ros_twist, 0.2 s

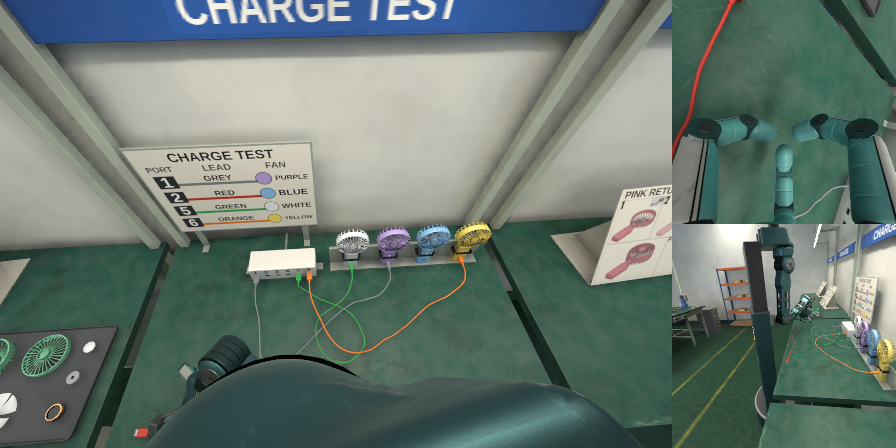R 331 182 51, 50 28 -82, 80 -50 32, 19, tips 0 -18 137, 16 9 137, -16 9 136. Base. Head -28 52. Camera 96 -36 764, 55 -29 -78, -47 -88 0

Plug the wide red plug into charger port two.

twist: {linear: {x: -0.064, y: 0.137, z: -0.004}, angular: {x: 0.10, y: -0.02, z: 0.66}}
gripper: {position: 0.019}
thumb: {thumb_x: 0.000, thumb_y: 0.000, thumb_z: 0.000}
index: {index_x: 0.000, index_y: 0.000, index_z: 0.000}
middle: {middle_x: 0.000, middle_y: 0.000, middle_z: 0.000}
cmd_vel: {linear: {x: 0.000, y: 0.000}, angular: {z: 0.00}}
head: {pan: 0.00, tilt: 0.00}
